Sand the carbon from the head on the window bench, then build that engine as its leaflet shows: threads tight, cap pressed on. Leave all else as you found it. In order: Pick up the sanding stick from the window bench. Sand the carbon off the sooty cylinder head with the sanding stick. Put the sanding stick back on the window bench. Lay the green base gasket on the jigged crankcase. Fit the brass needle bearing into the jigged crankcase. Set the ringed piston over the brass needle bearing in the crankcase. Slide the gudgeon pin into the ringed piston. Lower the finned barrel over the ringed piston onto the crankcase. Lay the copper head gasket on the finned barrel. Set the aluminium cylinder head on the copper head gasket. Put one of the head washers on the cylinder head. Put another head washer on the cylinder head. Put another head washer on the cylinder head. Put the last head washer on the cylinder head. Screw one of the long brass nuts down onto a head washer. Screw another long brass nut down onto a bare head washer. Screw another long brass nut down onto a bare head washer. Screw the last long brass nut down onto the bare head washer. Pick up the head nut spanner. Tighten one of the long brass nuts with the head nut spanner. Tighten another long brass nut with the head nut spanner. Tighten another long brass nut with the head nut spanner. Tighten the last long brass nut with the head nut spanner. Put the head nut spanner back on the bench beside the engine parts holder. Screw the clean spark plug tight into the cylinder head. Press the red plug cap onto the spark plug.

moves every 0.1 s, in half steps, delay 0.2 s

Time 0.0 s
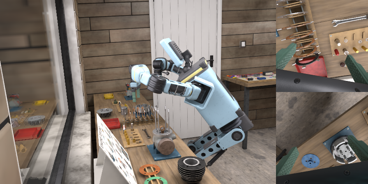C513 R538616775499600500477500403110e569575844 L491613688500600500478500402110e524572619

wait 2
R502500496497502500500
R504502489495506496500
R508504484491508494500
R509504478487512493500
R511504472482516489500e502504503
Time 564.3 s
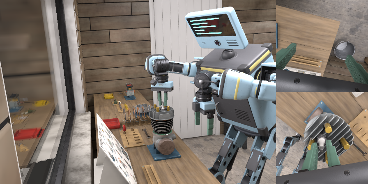C513 R529593582500600500405500531019e520547659 L566603508501600501520500402110e636559478

hold
hold
R500500500500500500481
hold
hold
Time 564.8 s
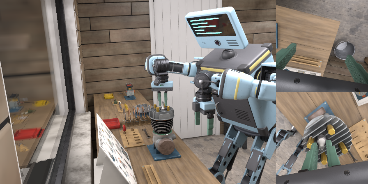C513 R529593582499600500402499520019e520547658 L566603508501600501520500402110e636559478

hold
R500500500500524500500
R500500500500568500500e502490503
R500500500500602500500
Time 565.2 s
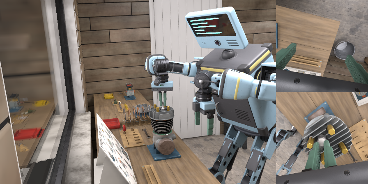C513 R529593582499600500402499519010e520547658 L566603508501600501520500402110e636559478

R500500500500614500500e504482502
R500500500500614500500
R500500500500614500500e504484502
R500500500500614500500
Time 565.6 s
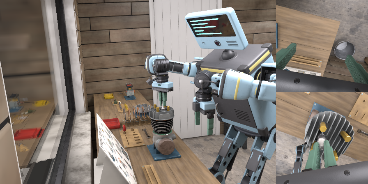C513 R529593582499600500435500576010e521544659 L566603508501600501520500402110e636559478

R498500501500614500500e504486502
R498500501500614500500e505480504
R498500501500614500500
R498500501500616500500e507478502
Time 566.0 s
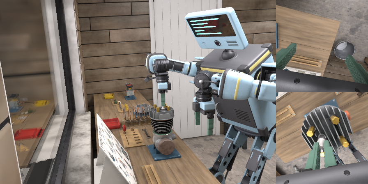C513 R529593582500600500516500599010e522541659 L566603508501600501520500402110e636559478

R500500503500616500500
R500500503500614500500
R500500503500614500500e507480500
R500500503500614500500
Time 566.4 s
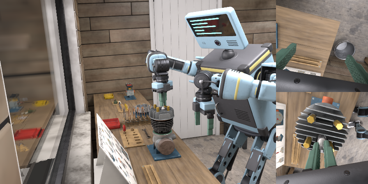C513 R529594582499600499586501551010e523537659 L566603508501600501520500402110e636559478

R500500503500614500500e508478501
R500500503500616500500
R501500502500614500500e510476500
R501500502500614500500
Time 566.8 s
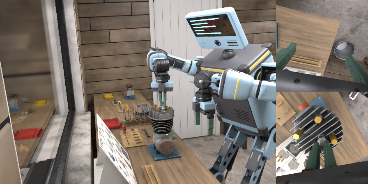C513 R529594582499600499594500467010e524533659 L566603508501600501520500402110e636559478

R501500502500616500500e513472497
R501500502500614500500
R501500502500614500500e515472496
R501500502500616500500
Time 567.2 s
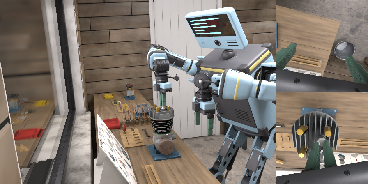C513 R529594582499600499535500406010e527528658 L566603508501600501520500402110e636559478

R501500502500616500500e516472495
R501500502500614500500
R503500500500614500500e520470493
R501500502500592500500
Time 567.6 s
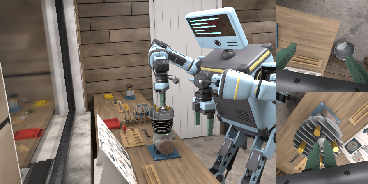C513 R529594582499600500451499413010e530522657 L566603508501600501520500402110e636559478

R500500500500546500500
R500500500500512500500
hold
hold
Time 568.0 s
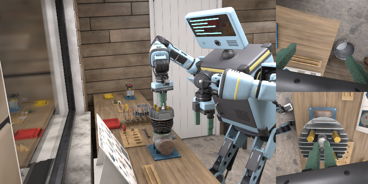C513 R529594582499600500409499459010e533517656 L566603508501600501520500402110e636559478

R500500500500500500510
R500500500500500500509
hold
hold
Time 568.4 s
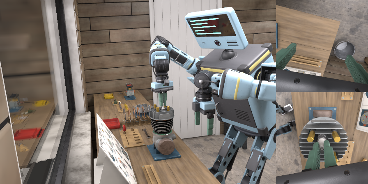C513 R529594582499600500408499460017e533517656 L566603508501600501520500402110e636559478

R500500500500478500500e489514506
R500500500500434500500
R500500500500402500500
R500500500500392500500
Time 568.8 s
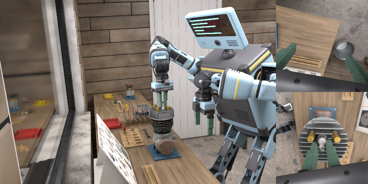C513 R529594582499600500411499454019e532519656 L566603508501600501520500402110e636559478

R500500500500392500500
R503500500500390500500e486526505
R501500502500390500500
R500500500500390500500e490522503
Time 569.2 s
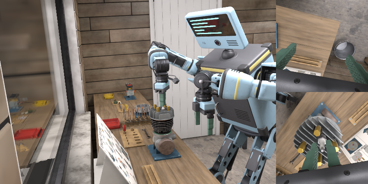C513 R529594582499600500470499405019e528526658 L566603508501600501520500402110e636559478

R500502500500390500500
R500500500500392500500e493518500
R500500500500390500500
R500500500501390502500
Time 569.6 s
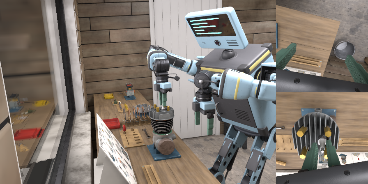C513 R529594582500600499550500414019e525531659 L566603508501600501520500402110e636559478

R500500500501410502500e494514499
R500500500500454500500
hold
hold
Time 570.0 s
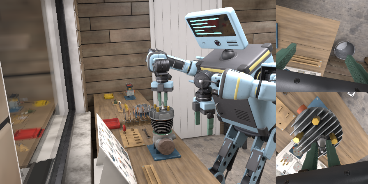C513 R529594582499600500596501474019e524535659 L566603508501600501520500402110e636559478

hold
R500500500500500500481
hold
hold
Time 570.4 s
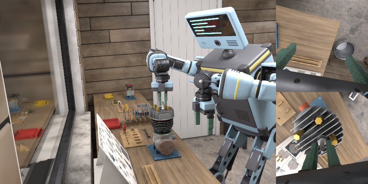C513 R529594582499600499598500479019e523535659 L566603508501600501520500402110e636559478

hold
R500500500500520500500
R500500500500560500500
R500500500500592500500e508482497
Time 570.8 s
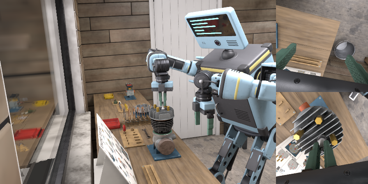C513 R529594582499600499597500477010e523535659 L566603508501600501520500402110e636559478

R500500500500600500500
R500500500500602500500e509478498
R500500500500602500500
R498500501500604500500e510478497
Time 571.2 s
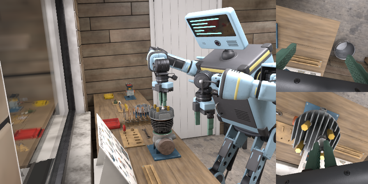C513 R529594582499600499562500422010e525533659 L566603508501600501520500402110e636559478

R498500501499604498500
R498500501499602498500e512476496
R498500501500602500500
R498500501500602500500
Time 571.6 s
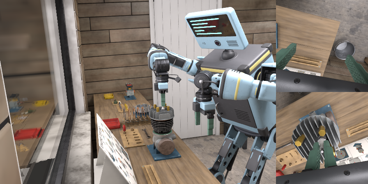C513 R529594582499600499489499401010e527528659 L567603508501600501520500402110e636559478

R500500503500602500500e515474496
R500500503500584500500
R501500502500544500500
hold
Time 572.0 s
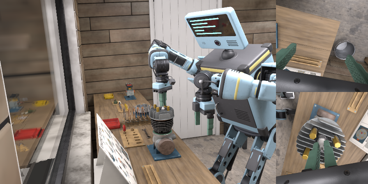C513 R529594582499600499424499435010e530523657 L566603508501600501520500402110e636559478

hold
R501500502500500500510
R501500502500500500509
hold
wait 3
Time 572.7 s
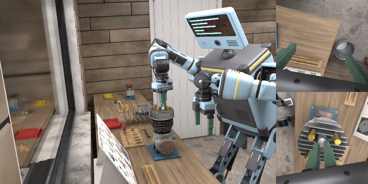C513 R529594582499600499417499445010e530521657 L566603508501600501520500402110e636559478

hold
hold
R500500500500494500500
R500500500500460500500
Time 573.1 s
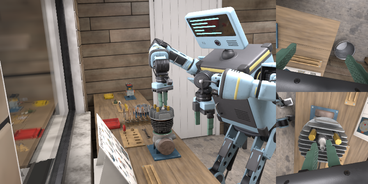C513 R529594582499600499417499445019e530521657 L566603508501600501520500402110e636559478

R499500498500420500500
R499500498500402500500e488522501
R497500500502398499500
R500500500500398500500
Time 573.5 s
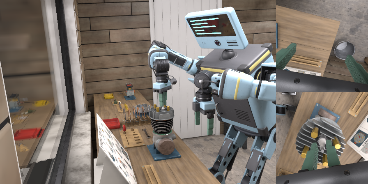C513 R529594582499600499446499416019e529524658 L566603508501600501520500402110e636559478

R500500500500396500500e490520503
R500500500500396500500
R500500497500402500500
R500502500500436500500e496510501
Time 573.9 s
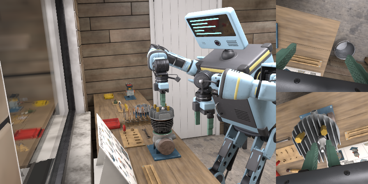C513 R529593582500600500521500402019e526529659 L566603508501600501520500402110e636559478

hold
hold
R500500500500500500500
R500500500
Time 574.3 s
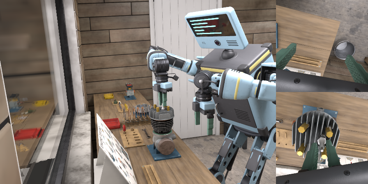C513 R529594582500600499556500417019e525531659 L566603508501600501520500402110e636559478

R500500500500500500481
hold
hold
hold
R500500500500504500500
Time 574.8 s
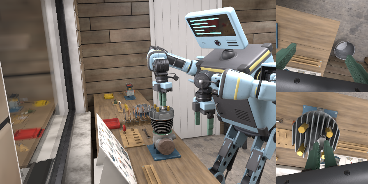C513 R529594582500600499556500417010e525531659 L566603508501600501520500402110e636559478

R500500500500536500500
R500500500500572500500
R500500500500588500500e510478497
R500500500500592500500
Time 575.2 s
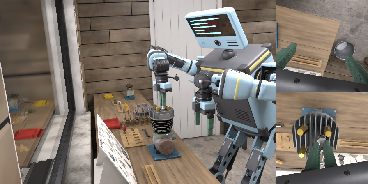C513 R529594582500600499539500408010e525531659 L566603508501600501520500402110e636559478

R500500500500592500500
R500500500500592500500e510480497
R500500500500592500500
R500500500500588500500
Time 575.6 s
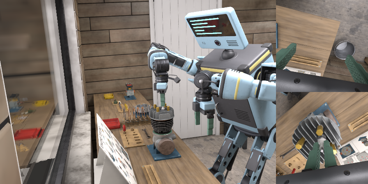C513 R529594582499600500472500404010e527527658 L566603508501600501520500402110e636559478

R500500500500558500500e509484498
R500500500500522500500
hold
hold
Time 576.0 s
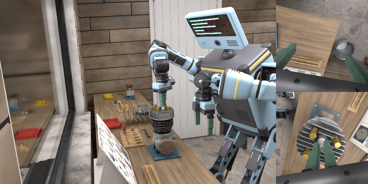C513 R529594582499600500428499430010e529523657 L566603508501600501520500402110e636559478

R500500500500500500512
hold
hold
hold
R500488500
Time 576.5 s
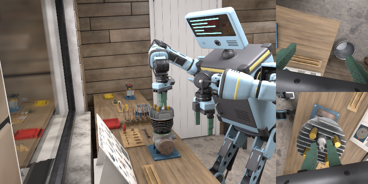C513 R529594582499600500428499431022e530523657 L566603508501600501520500402110e636559478

R498462501
R488450517500496500512
R468462547500488500500e488516554
R449488574500480500500e477544578
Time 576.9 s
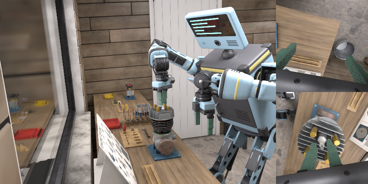C513 R529590582500600500428500431022e530522658 L566603508501600501520500402110e636559478

R435516593500474500500e481550587
R431534601500470500500e492546592
R434546598500470500500e498544587
R436556597502470499500
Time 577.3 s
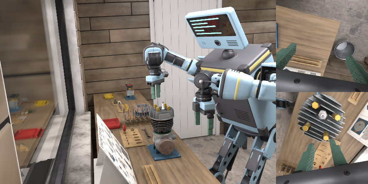C513 R519587597499600499439499421034e527528673 L566603508501600501520500402110e636559478

R436562594502470499500
R436566591501470502500
R438566590501470502500e512544559
R439568592500470500500e514540552
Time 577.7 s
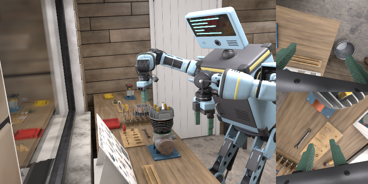C513 R504598618500600499458500409034e527539691 L566603508501600501520500402110e636559478

R439570589500470500500e515538546
R439572589501470502500e512536536
R439572589501470502500e509536528
R441572588500470500500e509532521
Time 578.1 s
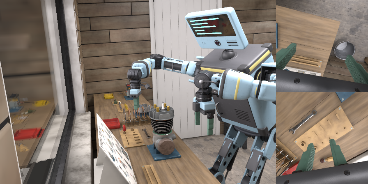C513 R490613638500600499480499402034e530549703 L566603508501600501520500402110e636559478

R441572588500470500500e503526513
R445566582501470502500
R449556574501474502500
R461552558501480502500
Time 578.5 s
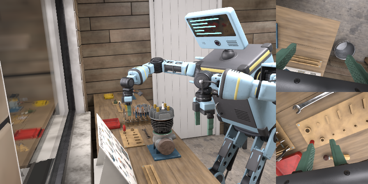C513 R477630657501600499502499400034e532556708 L566603508501600501520500402110e636559478

R477548530
R493538510500496500500
R498518501500498500500
hold
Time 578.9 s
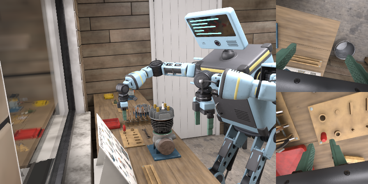C513 R468642670500600500517500401034e531561707 L566603508501600501520500402110e636559478

hold
R495522494500500500497
R492542489500500500497
R493546490
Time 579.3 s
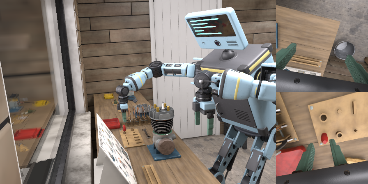C513 R468644670500600500518500402034e530562707 L566603508501600501520500402110e636559478

R496540495
R500538500e493508485
R500534500e493506485
R500520500e497506492
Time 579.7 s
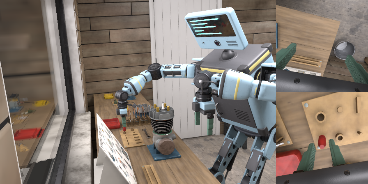C513 R467653668500600500518500402031e528566702 L566603508501600501520500402110e636559478

Re500506500
hold
R500500500500500500469
hold
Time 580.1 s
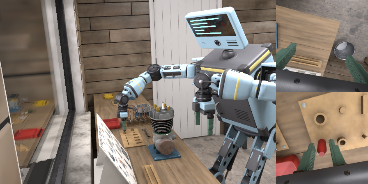C513 R467658668500600500518500402031e527567700 L566603508501600501520500402110e636559478

hold
hold
hold
hold
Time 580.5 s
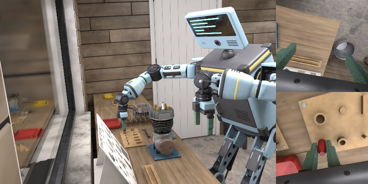C513 R467658668500600500518500402018e527567700 L566603508501600501520500402110e636559478

R500468497
R506436491
R522420466
R539418442
R550414427e506456508
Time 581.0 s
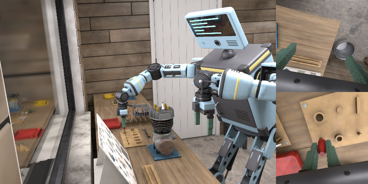C513 R467651667500600499518499402018e528565703 L566603508501600501520500402110e636559478

R555414420
R557416416
R557418414
R559420412
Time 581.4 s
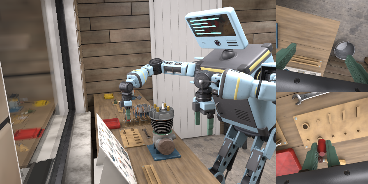C513 R477632652499600500518500402018e530556705 L566603508501600501520500402110e636559478

R559422412e489456463
R559424412
R561426411
R562428410
